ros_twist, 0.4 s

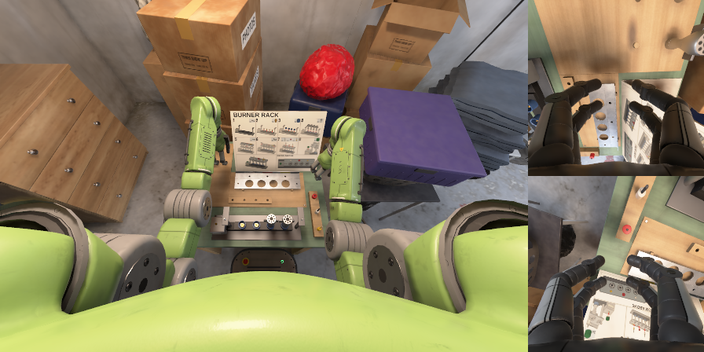R 455 -248 154, 0 0 -100, -35 94 0, 30, tips 18 -23 147, 18 23 146, -18 23 146, -18 -23 147. L 538 181 155, -1 -1 -100, 100 -7 -1, 42, tips 19 29 146, 18 -29 146, -18 -29 146, -18 29 146. Base. Head 0 62. Camera 98 0 802, 47 0 -88, 0 -100 0

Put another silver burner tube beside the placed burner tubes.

right_twist: {linear: {x: 0.000, y: 0.000, z: 0.000}, angular: {x: 0.00, y: 0.00, z: 0.00}}
right_gripper: {position: 0.030}
right_thumb: {thumb_x: 0.000, thumb_y: 0.000, thumb_z: 0.000}
right_index: {index_x: 0.000, index_y: 0.000, index_z: 0.000}
right_middle: {middle_x: 0.000, middle_y: 0.000, middle_z: 0.000}
right_ring: {ring_x: 0.000, ring_y: 0.000, ring_z: 0.000}
left_twist: {linear: {x: 0.212, y: 0.098, z: -0.025}, angular: {x: 0.01, y: 0.00, z: -0.02}}
left_gripper: {position: 0.042}
left_thumb: {thumb_x: 0.000, thumb_y: 0.000, thumb_z: 0.000}
left_index: {index_x: 0.000, index_y: 0.000, index_z: 0.000}
left_middle: {middle_x: 0.000, middle_y: 0.000, middle_z: 0.000}
left_ring: {ring_x: 0.000, ring_y: 0.000, ring_z: 0.000}
cmd_vel: {linear: {x: 0.000, y: 0.000}, angular: {z: 0.000}}
head: {pan: 0.00, tilt: 0.00}
